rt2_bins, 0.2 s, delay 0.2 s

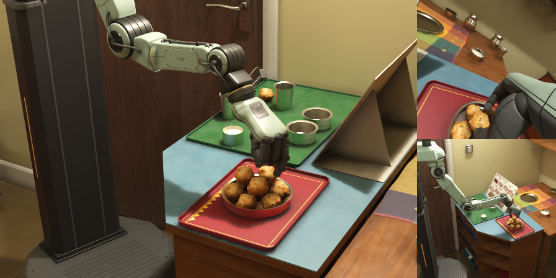R 739 101 90, 0 0 -100, 100 0 0, 25, tips 20 24 149, 20 83 150, 8 53 81, -13 50 72. Camera 1797 -844 861, -72 53 -44, 60 80 -3

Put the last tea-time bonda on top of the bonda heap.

0 107 146 138 128 127 152 172 129 129 128 128 128 128 128 128 132 128 128 129
